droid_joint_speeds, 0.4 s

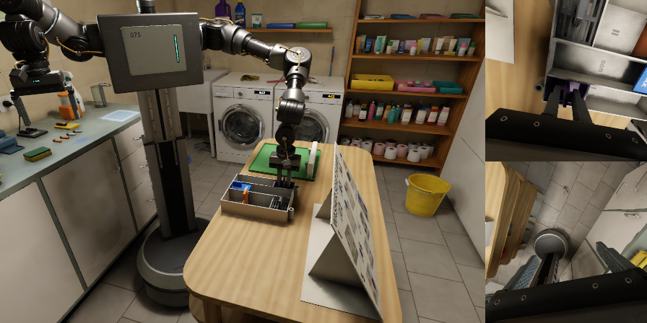R joints -31 141 28 131 -50 21 166, 401 -342 1226, 0 0 -100, 0 -100 0, 110. L joints 74 39 -109 80 -60 -7 90, 523 349 891, 0 0 -100, -66 -75 0, 22. Torso joints 903. Base. Camera 1299 -148 1488, -81 34 -48, 40 92 -2

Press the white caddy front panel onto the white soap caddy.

[0.01, 0.00, 0.00, 0.01, 0.00, 0.00, 0.01, 0.00, 0.21, 0.23, 0.08, 0.37, -0.24, 0.00, 0.11, 0.79, 0.000, 0.000, 0.000, 0.000]
